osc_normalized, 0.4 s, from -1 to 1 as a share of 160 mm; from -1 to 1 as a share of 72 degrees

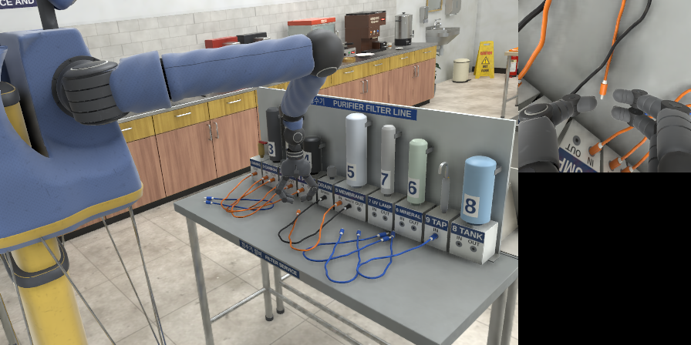R 763 -106 56, 0 2 -100, -75 66 1, 22, tips 0 -23 159, 15 22 160, -15 22 160. Camera -225 -1322 788, 52 77 -36, 81 -59 -8

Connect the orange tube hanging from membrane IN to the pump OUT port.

[0.092, 0.096, -0.233, 0.000, 0.005, 0.059, 0.71, 0.000, 0.000, 0.000, 0.000, 0.000, 0.000, 0.000, 0.000, 0.000]
